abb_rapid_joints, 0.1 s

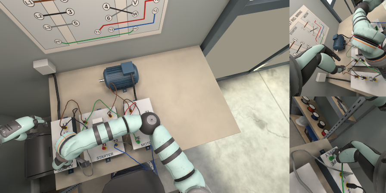R joints 103 9 -62 87 114 -77 10, 348 225 93, 0 0 -100, -31 95 0, 0, tips 29 55 85, 17 35 54, 4 34 53. L joints 99 85 -40 108 146 -101 36, 461 212 298, 0 0 -100, -62 79 0, 10, tips 13 -23 104, 13 -55 106, 6 -37 62. Torso joints 160. Base. Camera 330 -73 781, 30 -14 -94, -27 -96 6
T_ROB_R: MoveAbsJ [102.6,9.3,-62.1,87.2,113.6,-76.6,10.1], vmax, fine, tool0;
T_ROB_R: g_MoveTo 0.0;
T_ROB_R: Set_thumb [29.5,54.7,85.3];
T_ROB_R: Set_index [17.2,35.1,53.5];
T_ROB_R: Set_middle [4.4,33.5,53.4];
T_ROB_L: MoveAbsJ [99.2,85.1,-40.3,107.5,146.0,-100.7,35.6], vmax, fine, tool0;
T_ROB_L: g_MoveTo 10.3;
T_ROB_L: Set_thumb [12.8,-22.9,104.4];
T_ROB_L: Set_index [12.7,-55.1,105.5];
T_ROB_L: Set_middle [5.6,-36.6,62.3];
Set_torso [159.9];
Set_base [0.0,0.0,0.0];

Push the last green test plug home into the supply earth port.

T_ROB_R: MoveAbsJ [101.1,8.9,-63.0,87.3,112.0,-75.8,9.6], vmax, fine, tool0;
T_ROB_R: Set_thumb [29.2,54.7,85.2];
T_ROB_R: Set_index [17.1,35.0,53.9];
T_ROB_R: Set_middle [4.4,33.7,53.9];
T_ROB_L: MoveAbsJ [99.1,85.2,-40.2,107.5,146.1,-100.6,35.5], vmax, fine, tool0;
T_ROB_L: g_MoveTo 10.2;
T_ROB_L: Set_thumb [12.7,-23.0,104.4];
T_ROB_L: Set_index [12.6,-54.9,105.5];
T_ROB_L: Set_middle [5.5,-36.6,62.4];
Set_base [0.0,0.1,0.0];
